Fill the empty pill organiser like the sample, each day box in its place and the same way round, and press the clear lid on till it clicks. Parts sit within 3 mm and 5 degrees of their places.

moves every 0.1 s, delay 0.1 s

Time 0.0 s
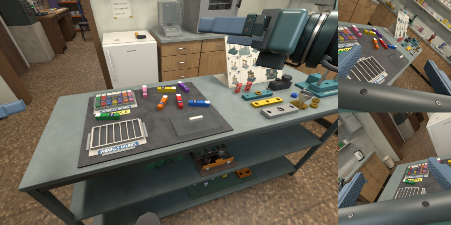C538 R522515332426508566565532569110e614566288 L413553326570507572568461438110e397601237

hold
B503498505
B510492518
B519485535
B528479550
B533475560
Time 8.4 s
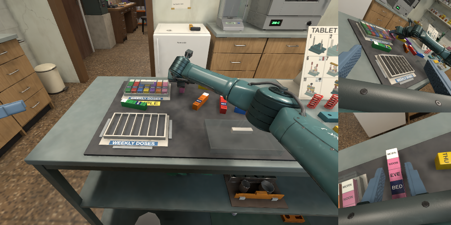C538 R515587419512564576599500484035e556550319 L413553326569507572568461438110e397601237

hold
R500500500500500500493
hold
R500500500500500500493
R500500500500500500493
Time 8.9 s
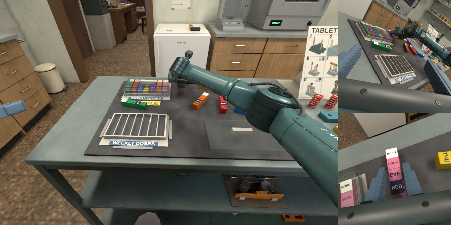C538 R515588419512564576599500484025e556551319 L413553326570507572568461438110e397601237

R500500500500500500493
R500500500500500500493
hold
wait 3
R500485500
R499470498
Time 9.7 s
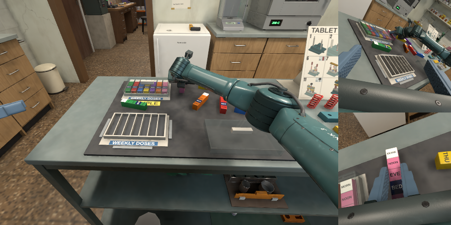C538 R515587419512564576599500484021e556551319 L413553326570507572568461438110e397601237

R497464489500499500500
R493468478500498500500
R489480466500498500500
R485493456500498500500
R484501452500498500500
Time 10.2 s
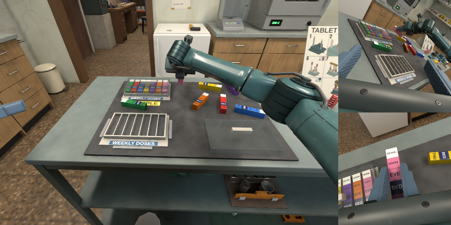C538 R511572407510564576599500487021e564545319 L413553326570506572568461438110e397601237

R484502451499498500500
R484501451499497500500
R483501451500497500500
R483502451500498500500
R483502451499498500500e498498501
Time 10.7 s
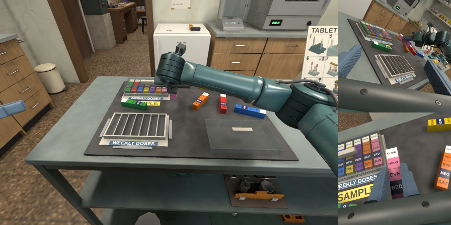C538 R503572380506564577600500492021e572547318 L413553326570506572568461438110e397601237

R483501451499497500500e496485502
R483501451500497500500e494475503
R483503452500497500500e490471502 Le500499499
R485508458499498500500e488475502
R491515472e488486501
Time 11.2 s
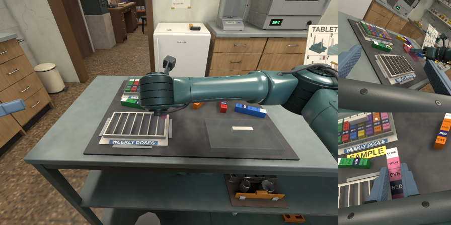C538 R495572353502563577600500498021e569538319 L413552326570507572568461438110e397601237

R496521487e493502501
R498514496e498507501
hold
hold
hold
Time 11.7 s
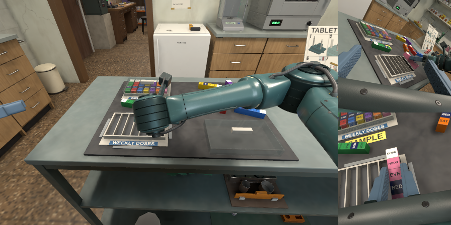C538 R493579348502564577600500498021e566537319 L413553326570507572568461438110e397601237

R500506501
R500512501
R500513501500499499500
R500511500
R500510500
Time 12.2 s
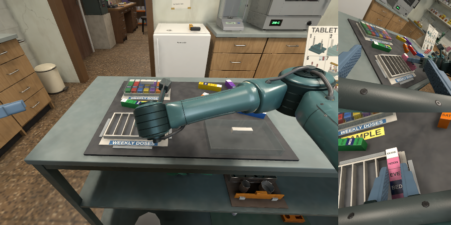C538 R493583348502564577600499498021e566539319 L413553326569507572568461438110e397601236

R500509500500500500515
R500506500
hold
hold
hold
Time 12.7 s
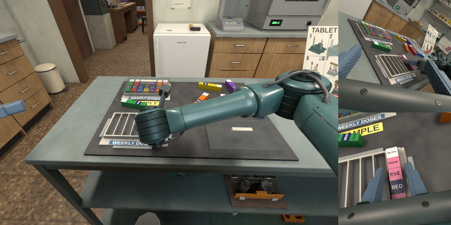C538 R493587348502564577600499499036e565541319 L413553326569507572568461438110e397601237

hold
R502484500
R507469501500501501540
R523472504501503500540
R539483509501505500540
R548492511501506500540e541492489
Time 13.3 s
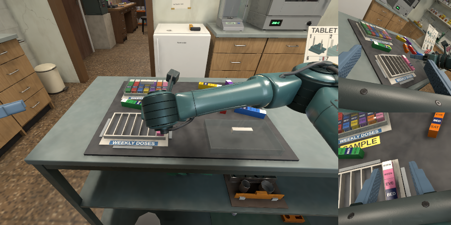C538 R500576349504563577600499495054e570537319 L413553326570506572568461438110e397601237

R552498511502507500540
R553501511502507500540
R553502512502507499534
R553502512502507499500
R553502511502507499500e537500476
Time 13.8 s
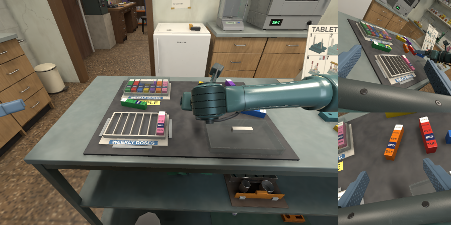C538 R529575356514561578598500483099e594535311 L413552326570507572568461438110e397600237

R554502511502507500500e536500473
R553501511502507500500e533503472
R553502511502507499500e529504472
R552501511502507499500e526503472
R547501510502506499500e522501474
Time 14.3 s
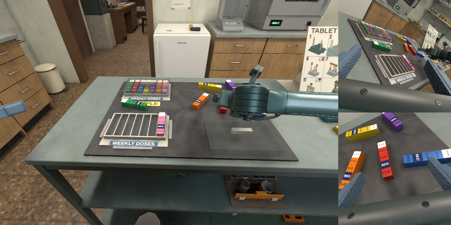C538 R558577363525557578595500470110e613537296 L413553326570506572568461438110e397601236

R539501508501505499500
R529500506501504500500
R520500504501503500500
R510500502
R503500501
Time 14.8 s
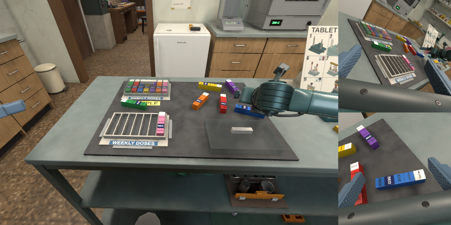C538 R575577367531556577593500462110e622538285 L413553326570507572568461438110e397601237

hold
hold
R501512502
R501524505
R501524505
R500518502
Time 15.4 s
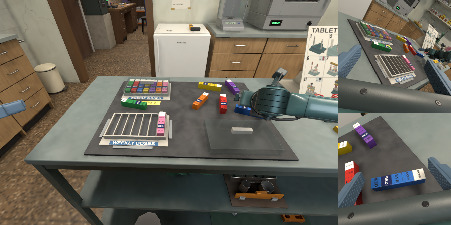C538 R576582368531556577593500462110e622540286 L413553326569507572568461438110e397601237

R500510500
hold
hold
R499500500500500500493
hold
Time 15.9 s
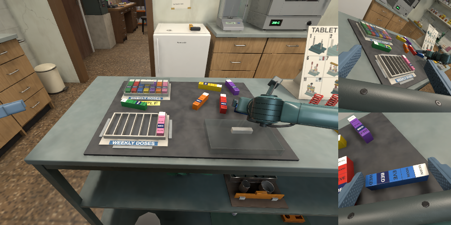C538 R576587368531556577593500462110e621541286 L413553326570507572568461438110e397601237

hold
R501500499500500500493
hold
R500500500
hold
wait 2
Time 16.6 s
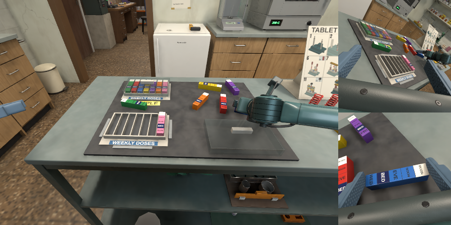C538 R576587368531556577593500462104e621541286 L413553326570507572568461438110e397601237

R500485500
R498470500500499500500
R488465499500495500500e502487497
R478469498500489500500e501487498
R469480497500485500500
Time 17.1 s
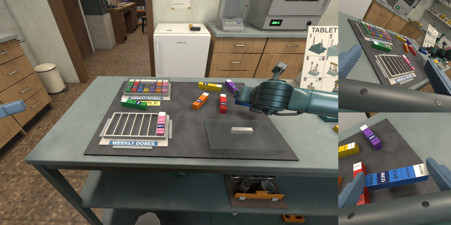C538 R572575368527556579595500468104e622538286 L413553326570507572568461438110e397601237

R465493496500483500500
R462499496500482500500
R462500496500482500500
R462500495500482500500
R463500495500482500500e498497504
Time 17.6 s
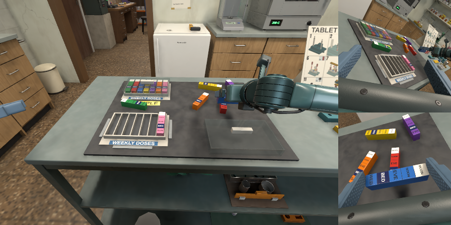C538 R552572366500556583600500500104e621536287 L413553326570507572568461438110e397601237

R463500495501481500500e496497505
R462500495500481500500e496498506
R462500494500482500500e494497508
R463499494500482500500
R463500494500482500500
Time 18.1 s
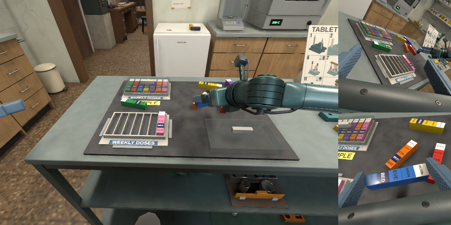C538 R531571362471556578594500535104e618534291 L413552326569507572568461438110e397600237

R463500494500482500500
R463500493500482500500
R463500493500482500500
R464500493500482500500e486492513
R464500492500482500500
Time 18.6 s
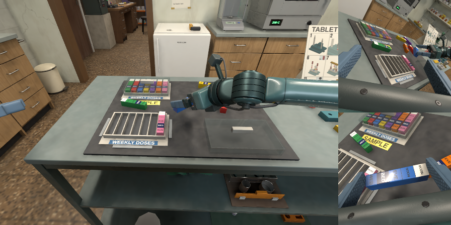C538 R511571358446556563576500565104e612534297 L413552326569507572568461438110e397600237

R464499492500482500500
R464500493500482500500
R465499493500482500500e481490514
R465500492500482500500e478487514
R465500491501482500500
